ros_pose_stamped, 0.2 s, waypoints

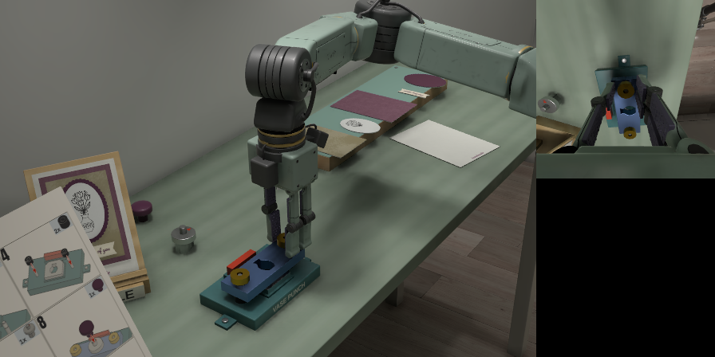R 499 354 69, 0 0 -100, -100 2 0, 34. Base. Camera -106 1023 660, 60 -64 -48, -74 -67 -4
pose: {position: {x: 0.4991, y: 0.3537, z: 0.0692}, orientation: {x: 0.700, y: -0.715, z: 0.001, w: 0.002}}
gripper: {position: 0.0337}
base: {forward: 0.0000, left: 0.0000, turn_left: 0.000}

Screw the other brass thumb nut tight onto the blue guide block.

pose: {position: {x: 0.4991, y: 0.3536, z: 0.0693}, orientation: {x: 0.700, y: -0.714, z: 0.001, w: 0.002}}
gripper: {position: 0.0137}
base: {forward: -0.0002, left: 0.0001, turn_left: 0.000}
